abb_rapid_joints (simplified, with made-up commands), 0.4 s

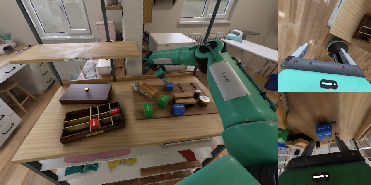R joints 104 31 -131 57 -88 99 -43, 695 -481 89, -31 -57 -76, 88 -47 -1, 75. L joints 139 68 -123 103 109 -98 32, 513 439 268, 0 0 -100, 0 -100 0, 110. Torso joints 620. Base. Head -23 39. Camera 135 -32 541, 71 -30 -63, -38 -92 0
T_ROB_R: MoveAbsJ [103.9,31.1,-131.4,57.2,-87.8,98.9,-43.1], v10, fine, tool0;
T_ROB_R: g_MoveTo 75.1;
T_ROB_L: MoveAbsJ [138.6,68.0,-123.2,103.5,109.2,-98.4,31.8], v10, fine, tool0;
T_ROB_L: g_MoveTo 110.0;
Set_torso [619.6];
Set_base [0.0,0.0,0.0];
Set_head [-22.6,39.1];

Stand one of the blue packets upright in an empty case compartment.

T_ROB_R: MoveAbsJ [100.2,31.3,-128.0,55.8,-90.2,97.7,-42.4], v80, fine, tool0;
